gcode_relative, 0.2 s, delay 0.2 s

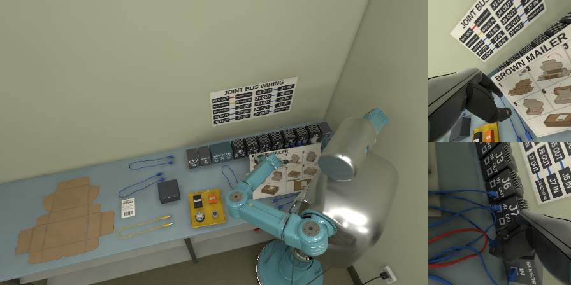R 206 -586 58, -7 -33 -94, 98 -21 0, 3, tips 16 33 124, 16 58 126, 6 45 63. L 385 -109 273, 0 0 -100, -85 52 0, 17, tips 15 -25 124, 15 -69 125, 7 -43 74. Base. Camera 72 660 1492, 40 -49 -78, -82 -58 -5

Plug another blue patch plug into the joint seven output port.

T1 G91 G1 X23.6 Y12.4 Z0.5 A-0.2 B-0.3 C9.1 S0.0
T2 G91 G1 X0.0 Y0.0 Z0.0 A0.0 B0.0 C0.0 S16.3
